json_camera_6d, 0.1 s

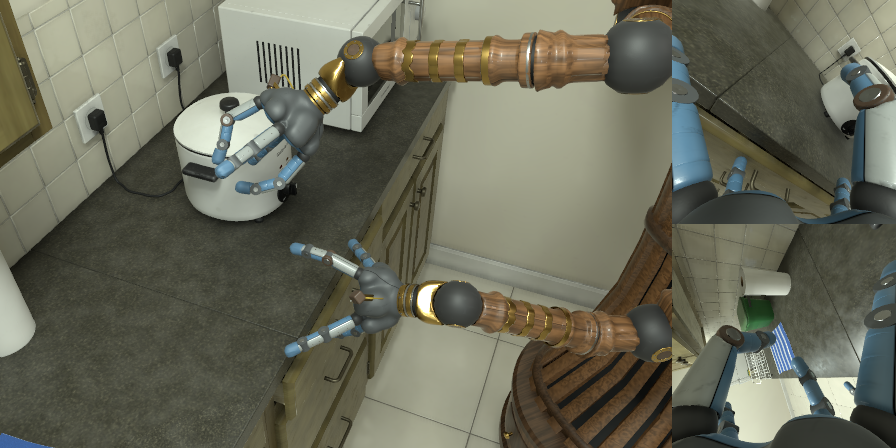R -175 -91 1134, -77 62 13, 64 77 10, 39, tips 0 -30 179, 145 0 159, 0 29 179, -146 0 158. L -36 132 1284, -87 -2 49, -29 -78 -55, 195, tips 0 109 179, 146 0 157, 2 -107 180, -146 0 158. Camera 1896, -1 -75 -67
{"right": {"position": [-0.175, -0.091, 1.134], "rotation": [0.036, -0.157, 0.987, 0.636, 0.766, 0.098], "gripper": 0.039, "thumb": [0.000, -0.030, 0.179], "index": [0.145, 0.000, 0.159], "middle": [0.000, 0.029, 0.179], "ring": [-0.146, 0.000, 0.158]}, "left": {"position": [-0.036, 0.132, 1.284], "rotation": [-0.397, 0.621, -0.676, -0.292, -0.783, -0.549], "gripper": 0.195, "thumb": [0.000, 0.109, 0.179], "index": [0.146, 0.000, 0.157], "middle": [0.002, -0.107, 0.180], "ring": [-0.146, 0.000, 0.158]}}

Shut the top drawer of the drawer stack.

{"right": {"position": [-0.176, -0.091, 1.135], "rotation": [0.036, -0.157, 0.987, 0.636, 0.765, 0.099], "gripper": 0.039, "thumb": [0.000, -0.030, 0.178], "index": [0.148, 0.000, 0.155], "middle": [0.000, 0.029, 0.179], "ring": [-0.146, 0.000, 0.158]}, "left": {"position": [-0.053, 0.125, 1.286], "rotation": [-0.386, 0.619, -0.684, -0.249, -0.784, -0.568], "gripper": 0.181, "thumb": [0.000, 0.109, 0.179], "index": [0.146, 0.000, 0.157], "middle": [0.003, -0.087, 0.184], "ring": [-0.146, 0.000, 0.158]}}
